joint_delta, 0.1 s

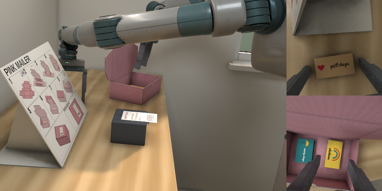R joints 93 -7 -102 72 -93 72 -129, 643 187 133, 17 9 -98, 48 -88 0, 65. L joints 71 50 -79 60 77 -90 156, 650 557 17, -16 10 -98, 55 84 0, 116. Torso joints 798. Base. Camera -511 1123 475, 73 -61 -31, -62 -78 8

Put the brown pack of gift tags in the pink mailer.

R500500500499501501499500 L500499500499500499499460 B500500500
